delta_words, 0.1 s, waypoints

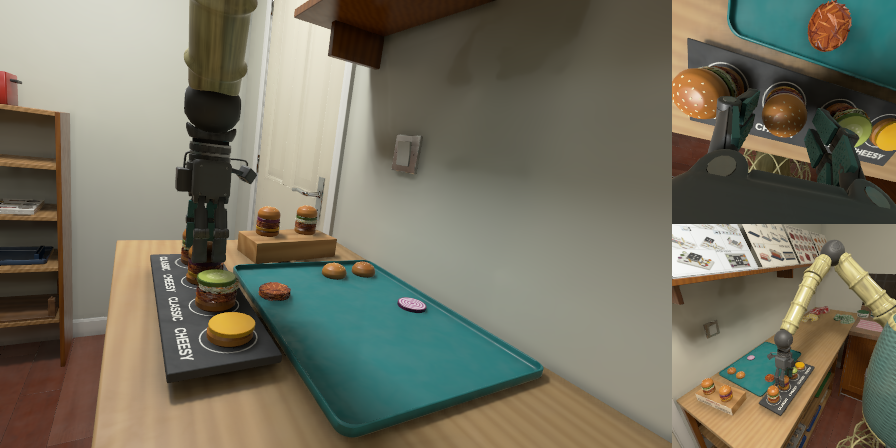R -199 193 593, 1 100 0, 48 0 -88, 71. Base. Camera 285, 3 21 98, 99 -14 0

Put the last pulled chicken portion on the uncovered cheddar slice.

R up 19 tipaway 0 B500500500
